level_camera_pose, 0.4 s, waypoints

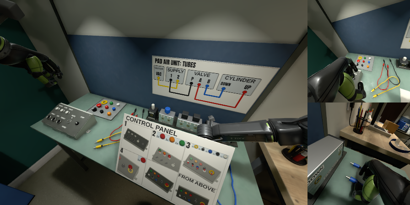R 349 556 288, 14 96 25, 89 -1 -46, 14, tips 17 27 106, 17 67 108, 6 44 74, -10 40 66, -21 39 60. L -335 163 335, 28 95 9, 34 -1 -94, 21, tips 17 -22 106, 17 -72 107, 6 -44 74, -10 -40 66, -21 -39 59. Base. Head 0 37. Camera 576, 0 60 80, 100 0 0
R587639322514596525589499454014t500500500i500500500m500500500r500500500l500500500 L416541334528595509534499406021t500500500i500500500m500500500r500500500l500500500 B500500500 E500500

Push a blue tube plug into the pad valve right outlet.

R588641323515596525586500449013l501500500
